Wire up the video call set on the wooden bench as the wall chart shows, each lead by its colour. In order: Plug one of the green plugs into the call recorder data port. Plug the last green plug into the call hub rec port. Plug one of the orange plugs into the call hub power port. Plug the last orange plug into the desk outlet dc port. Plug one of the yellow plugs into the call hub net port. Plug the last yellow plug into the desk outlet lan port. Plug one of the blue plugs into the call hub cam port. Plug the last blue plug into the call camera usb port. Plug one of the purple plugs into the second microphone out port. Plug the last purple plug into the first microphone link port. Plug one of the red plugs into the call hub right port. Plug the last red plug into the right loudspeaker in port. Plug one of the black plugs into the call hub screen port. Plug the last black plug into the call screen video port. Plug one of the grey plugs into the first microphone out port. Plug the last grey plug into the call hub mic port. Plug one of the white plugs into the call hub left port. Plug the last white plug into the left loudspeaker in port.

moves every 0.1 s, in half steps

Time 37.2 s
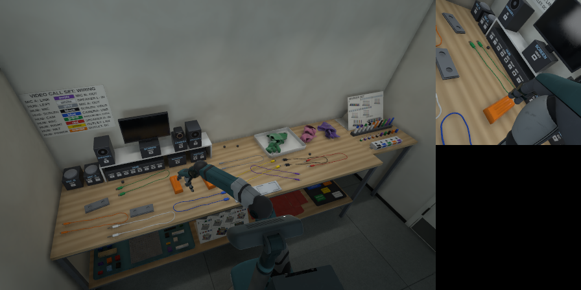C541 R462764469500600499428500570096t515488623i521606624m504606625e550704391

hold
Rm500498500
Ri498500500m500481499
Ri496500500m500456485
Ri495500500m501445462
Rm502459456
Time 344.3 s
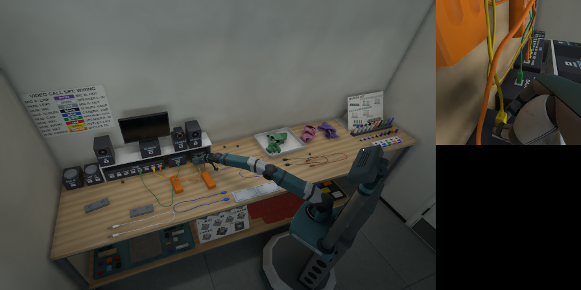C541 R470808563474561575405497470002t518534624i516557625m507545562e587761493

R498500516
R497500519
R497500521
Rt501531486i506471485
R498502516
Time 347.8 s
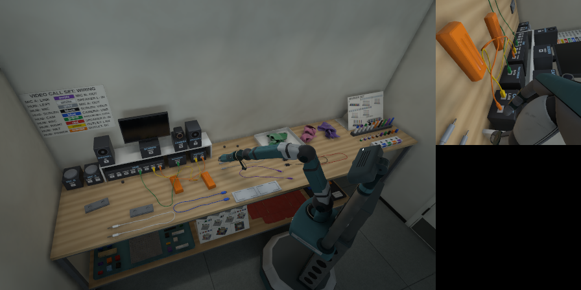C541 R520789544486578561401490490018t515524624i515569625m507544574e622707477

R603490498482522501500
R603490498484522500500
R603490500484522500500
R601490501484524500500
R597490499484524500500
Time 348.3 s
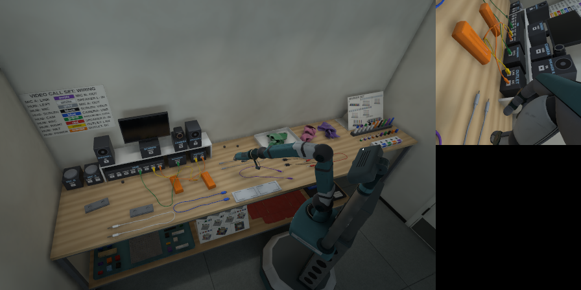C541 R549786542497587549402488514018t515524624i515569625m507544574e639699469

R585492499486520500500
R553496502492512499500
hold
hold
hold
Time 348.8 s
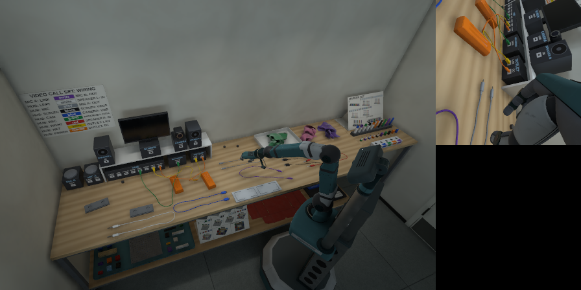C541 R558785542500589545403489521018t515524624i515569625m507544574e646697466

hold
R502492500e500492500
R502478500e500478500
R500462500e500464500
R500450500e502458498
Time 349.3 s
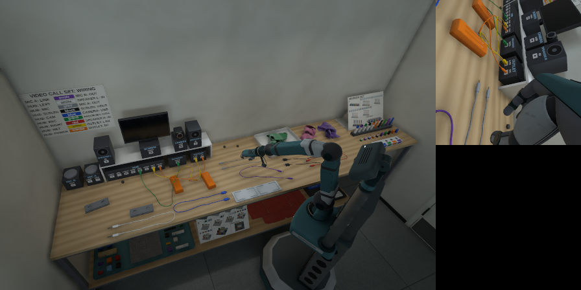C541 R558781542500589545403489522018t515524624i515569625m507544574e646693465

R500446500e504456497
R500454500e500458500
R500458502e500458500
R500458502e500458500
R500458500e500458500
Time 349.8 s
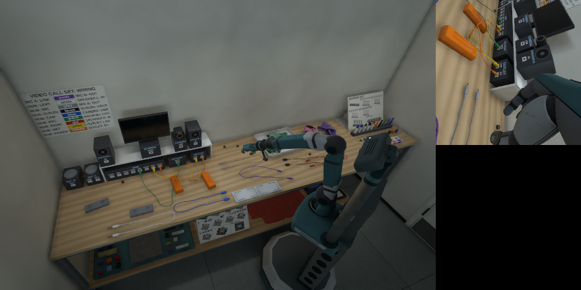C541 R558768542500589545403489522018t515524624i515569625m507544574e647682465

R500460500e500458500
R500464500e498458502
R500472500e495460505
hold
R500498500
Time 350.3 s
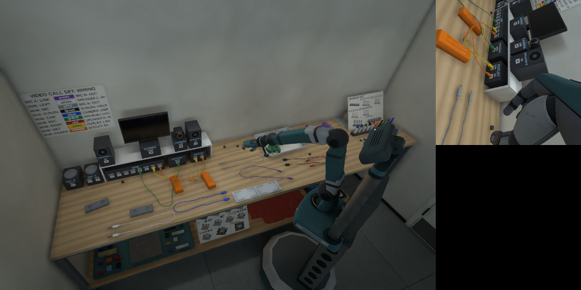C541 R558760542500589545403489522018t515524624i515569625m507544574e646672466

hold
hold
hold
hold
B500500504
B500500512
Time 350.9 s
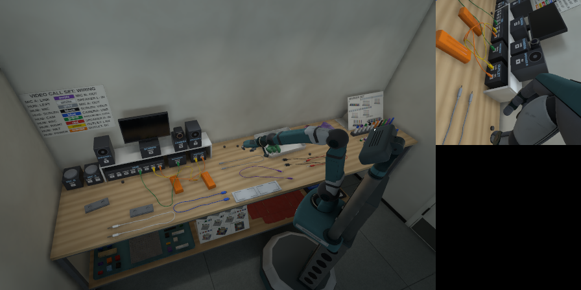C541 R558760541500589545403489521018t515524624i515569625m507544574e646672465

B500500523
R498500498 B500500533
B500500542
R500500498 B500500550
B500500557
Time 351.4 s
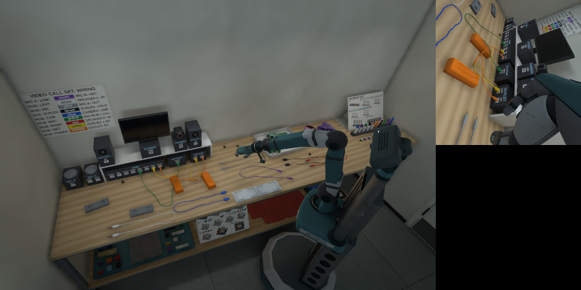C541 R544760523493589545401489506018t515524624i515569625m507544574e643672462

R500498498 B500500564
B500500569
B500500575
B500500579
R500500498 B500500582
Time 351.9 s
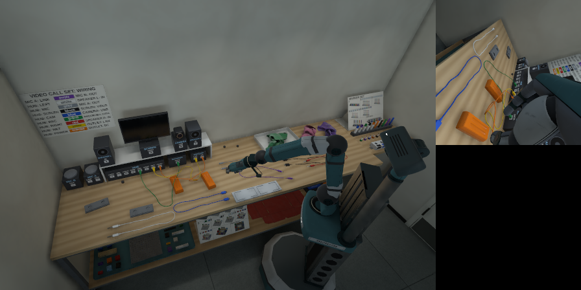C541 R528760486482589541403489480018t515524624i515569625m507544574e640672454

B500500583
B500500583
B500500583
B500500581
B500500578
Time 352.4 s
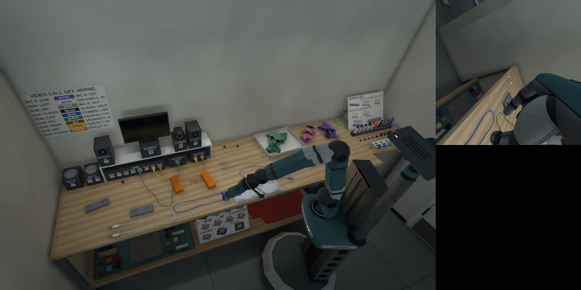C541 R522760441470589534413489451018t515524624i515569625m507544574e638672444

B500500574
R500500500 B500500569
B500500563
B500500556
B500500548
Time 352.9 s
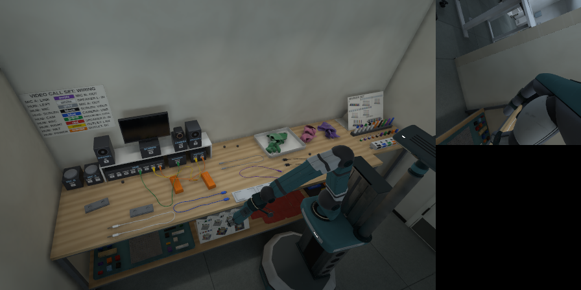C541 R526760409463589526426489434018t515524624i515569625m507544574e639672436

R500500500 B500500540
R500500502 B500500531
B500500522
B500500512
R498500502 B502500504
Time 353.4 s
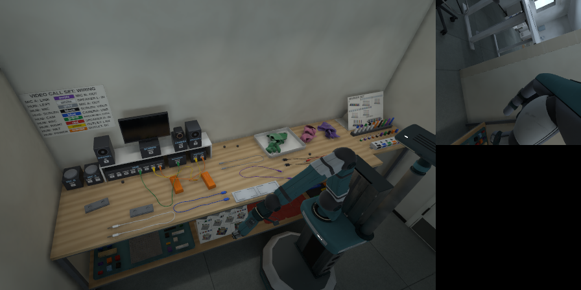C541 R530760394461589523433489426018t515524624i515569625m507544574e640672432

B507500500
R498500500 B515500499
B524500500
B533500500
B541500500
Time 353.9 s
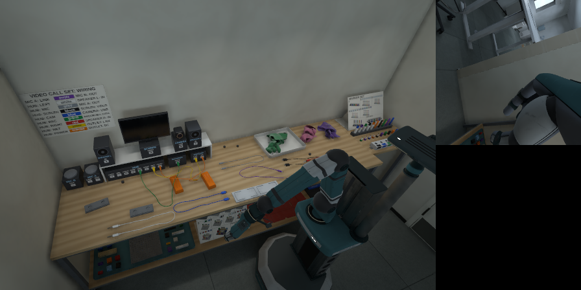C541 R521760391461589523433489426018t515524624i515569625m507544574e631672429

B548500500
B555500500
B560500500
B565500500
B568500500
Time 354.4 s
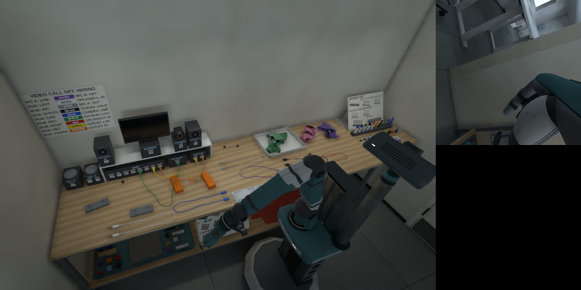C541 R493760381461589523433489426018t515524624i515569625m507544574e603672420

B570500501
B572500501
B572500500
B572500500
B570500500
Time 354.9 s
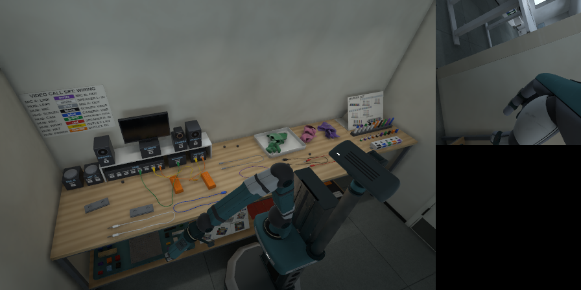C541 R457760369461589523433489426018t515524624i515569625m507544574e567672407

B566500500
B562500500
B557500501
B551500501
B544500500
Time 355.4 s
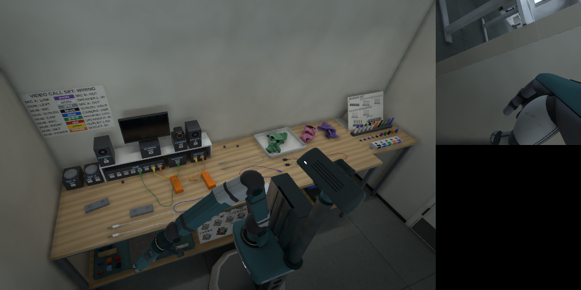C541 R425760357461589523433489426018t515524624i515569625m507544574e537672397

B537500500
B529500500
B520500500
B511500500
hold
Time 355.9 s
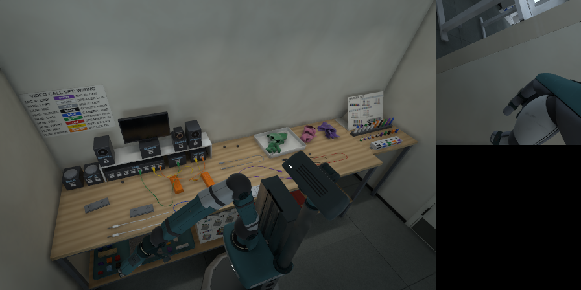C541 R414760353461589523433489426018t515524624i515569625m507544574e524672392

hold
hold
hold
hold
hold
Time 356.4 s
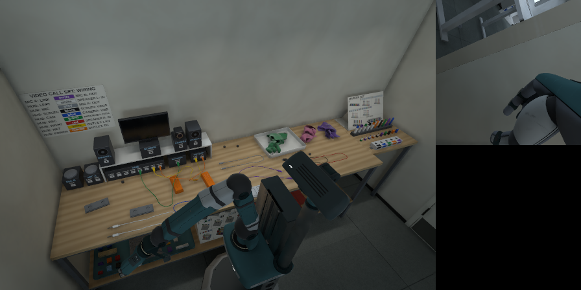C541 R414760353461589522433489426018t515524624i515569625m507544574e524672392

R501506536499508494500
R501512573500518488500
R501516597498524486500
R500518607498528484500
R501518611498530484500
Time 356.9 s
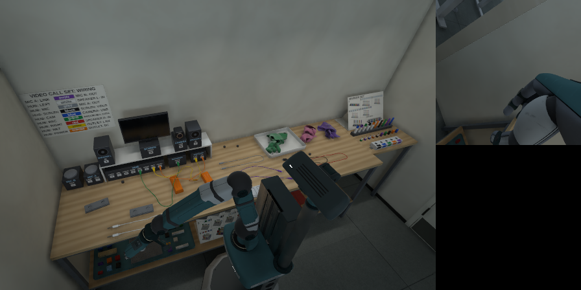C541 R415764371474593527421496438018t515524624i515569625m507544574e524672395

R499518615497530482500
R500520617497532482500
R500520617498532484500
R502520619498532484500
R506520618496532484500
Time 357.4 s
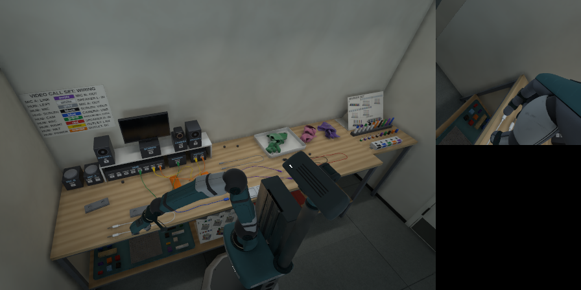C541 R417770403499596528406509466018t515524624i515569625m507544574e521673399

R514520619496532486500
R522520618496532488500
R530520617495534491500
R537520612495534491500
R549522608495532493500
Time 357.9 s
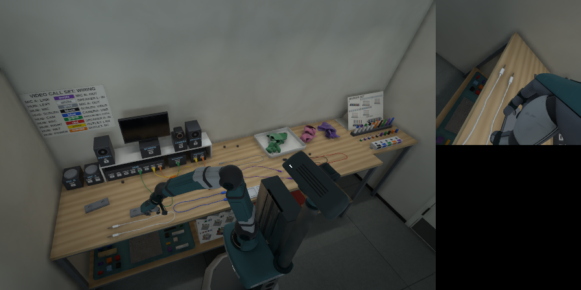C541 R424775431516597520402517494018t515524624i515569625m507544574e517674404

R556520605495532497500
R566518599496534499500
R573518594496534499500
R580520589498532500500
R586520584498532502500
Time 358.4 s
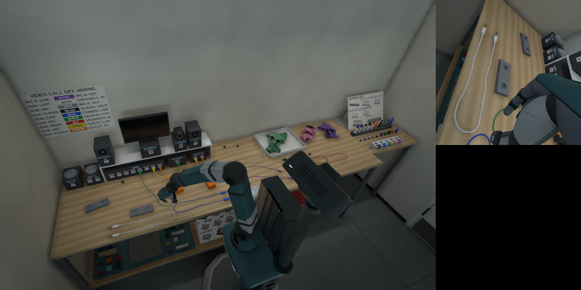C541 R442781453521597511404518523018t515524624i515569625m507544574e522673409

R593518577501534504500
R598516572501534504500
R601514566501534506500
R603516563503534506500
R604516561503534506500
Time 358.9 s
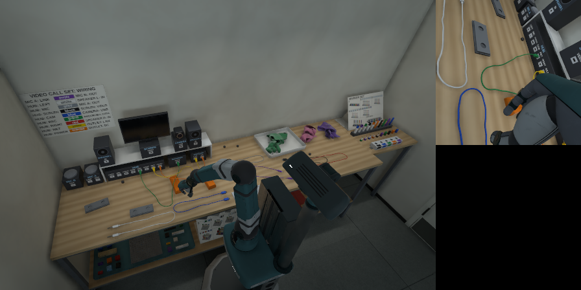C541 R464785468519598505414514549018t515524624i515569625m507544574e530671409

R606516559505536505500
R608514558505538505500
R610516558505538505500
R608516558505538505500
R608518558507538505500
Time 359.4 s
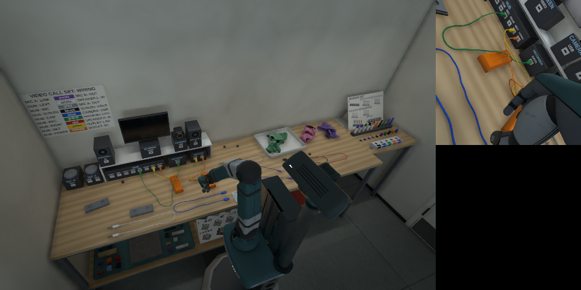C541 R492790483514599502437507578018t515524624i515569625m507544574e535671409

R610518556507538505500
R610520556507538505500
R610522556507538503500
R603526551507534503500
R576534537504524501500
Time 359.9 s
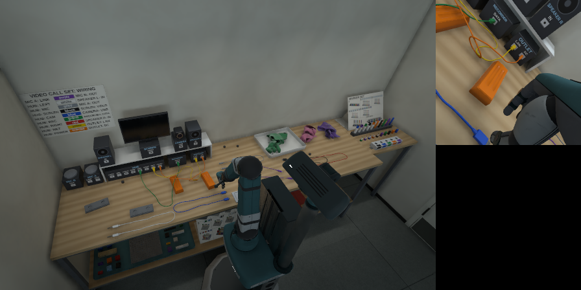C541 R515795495510599502463501593018t515524624i515569625m507544574e537672416

R546538521504514499500
R524526511
R513510504502502500500
hold
hold
hold
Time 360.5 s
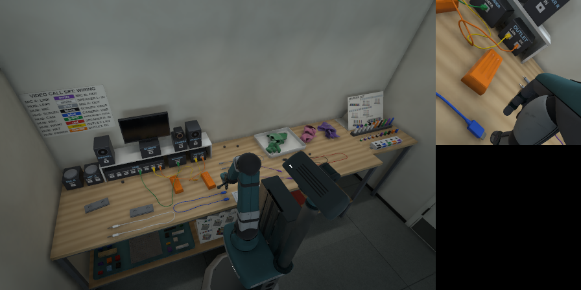C541 R521800498510599503469500595018t515524624i515569625m507544574e537674423

hold
R500498498
hold
hold
hold
R496522499
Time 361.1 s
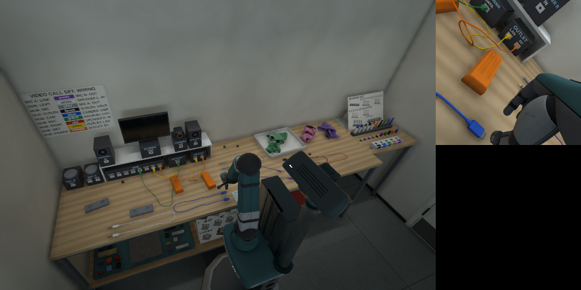C541 R521800498510599503469500595018t515524624i515569625m507544574e537673422

R493542497500498500500
R491550497500496500500
R491546497
R493538497500498500500
R496532499
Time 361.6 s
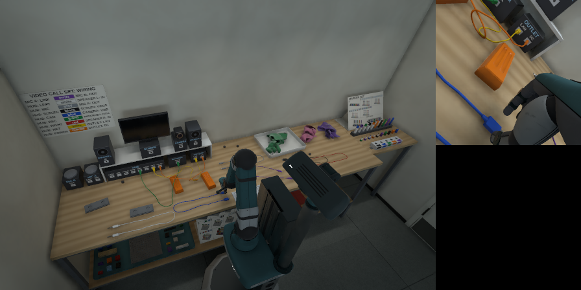C541 R520811497510599503467500595018t515524624i515569625m507544574e534678434

R498526500
R500522500
R500514500
hold
hold
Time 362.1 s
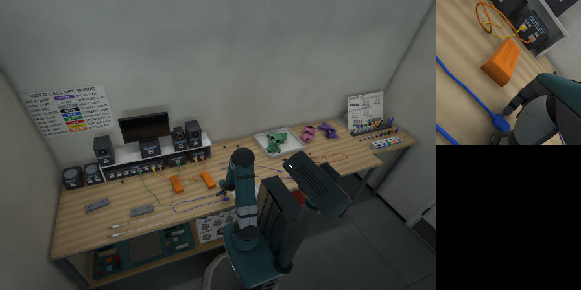C541 R519816497510599504467500594017t515524624i515569625m507544574e533681439

Ri500501501
hold
Rt500504500i500496500
Ri500495500
Ri500494500
Rt500503501i500494500
Rt500503501i501494500
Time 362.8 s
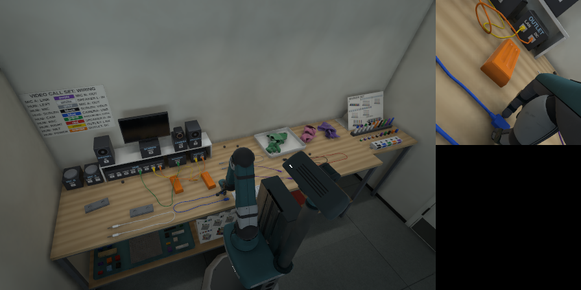C541 R519816497510599504467500594011t515528624i515564626m507544574e533681439

Rt500503500i501493499
Rt500505500i501493500
Rt500506500i501494500
Rt500503499i500497499
Rt501509497i501491496m500500498
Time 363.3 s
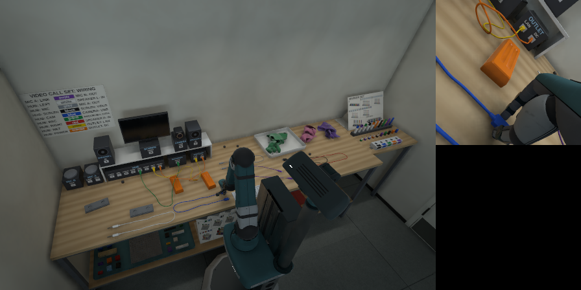C541 R519816497510599504467500594006t515531625i516560626m507544574e533681439

Rt501514495i502485494m500500497
Rt502516495i503485494m500500497
Ri503484494m500500497
Rt501516495m500500497
Rm500500497
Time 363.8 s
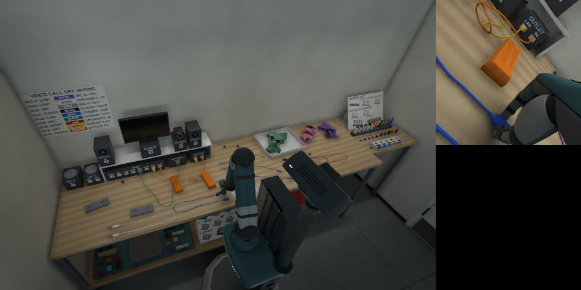C541 R519816497510599504467500594004t515532624i516558625m507544570e533681439

Rm500500497
hold
Rt502516495m500500497
hold
Rm500500497
hold
R500490500
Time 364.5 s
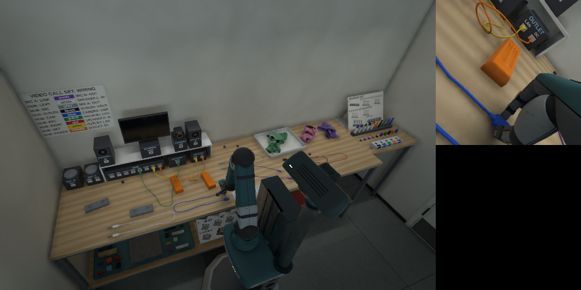C541 R519816497510599504467500594004t515532624i516558625m507544564e533681439

R500470498m500501498
R500456500
R500454500
R500466500
R500482500
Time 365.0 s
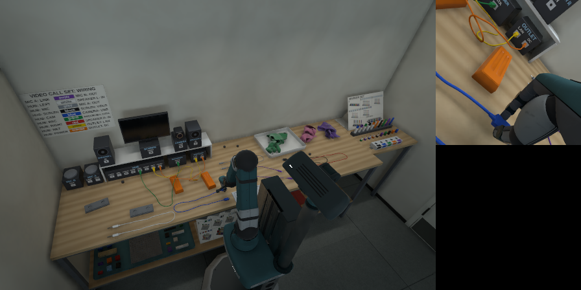C541 R519807497510599504467500594005t515532624i516558625m507545562e535676429

hold
hold
hold
R491468509500498500500
R483434519500496500500
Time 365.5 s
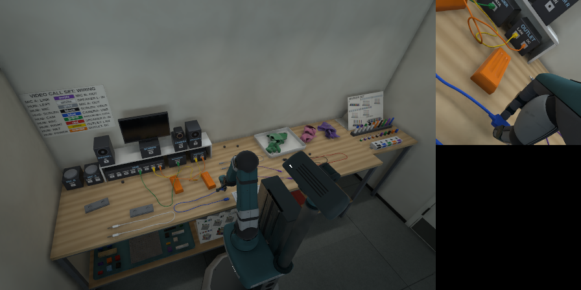C541 R519804498510599503467500594005t515532624i516558625m507545562e536675426

R478408526500494498500
R474400528502492498500
R472396531502492498500t503516495i502485495
R470396531502494500500
R466398529500492500500
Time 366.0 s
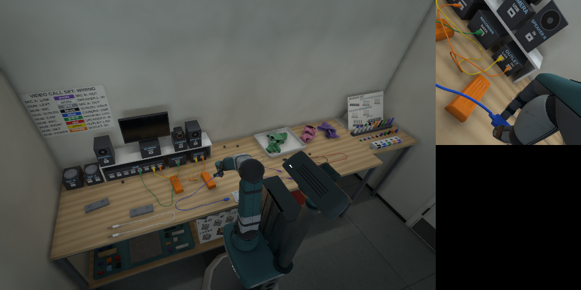C541 R513780504511599505461499592005t515532624i516558626m507545562e538671410

R462400530500490498500
R453406534502488498500
R438414534504486499500
R422432534504482499500
R410450532504480497500
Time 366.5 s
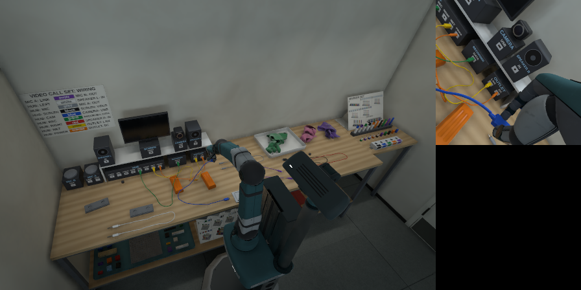C541 R501756513511599508452498587005t516532624i516559626m507545562e538671409

R409472526502480500500
R412490519504482499500
R405498512504478499500
R392500506506476499500
R388502495506474499500
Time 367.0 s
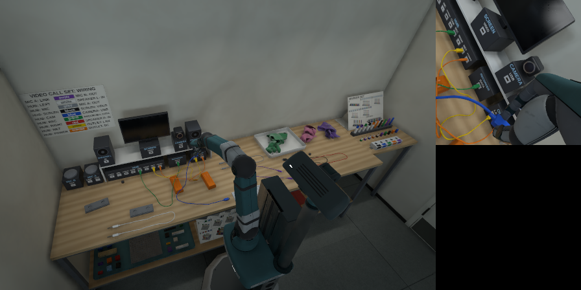C541 R477750519512598513436498577005t516532624i516559626m507545562e530673419

R392502482506474499500
R404500470506476499500
R417502460504478499500
R420500441506476499500
R424500427506474501500
